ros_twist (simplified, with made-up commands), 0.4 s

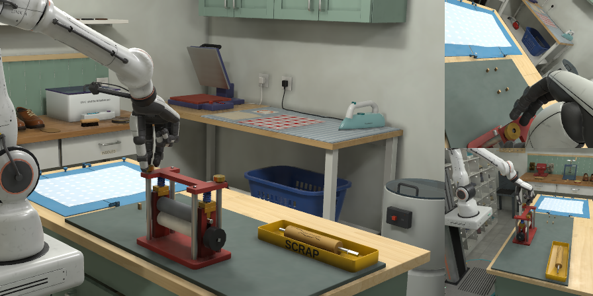R 497 80 243, 0 -2 -100, 84 54 -1, 37, tips 21 37 176, 34 95 178, 9 96 177, -14 57 94, -31 55 85. Base. Camera -561 -1324 660, 67 71 -21, 73 -68 1

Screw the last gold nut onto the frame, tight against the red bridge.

twist: {linear: {x: 0.001, y: 0.001, z: -0.001}, angular: {x: 0.00, y: 0.00, z: 1.24}}
gripper: {position: 0.037}
thumb: {thumb_x: 0.000, thumb_y: 0.000, thumb_z: 0.000}
index: {index_x: 0.000, index_y: 0.000, index_z: 0.000}
middle: {middle_x: 0.000, middle_y: 0.000, middle_z: 0.000}
ring: {ring_x: 0.000, ring_y: 0.000, ring_z: 0.000}
little: {little_x: 0.000, little_y: 0.000, little_z: 0.000}
cmd_vel: {linear: {x: 0.000, y: 0.000}, angular: {z: 0.000}}
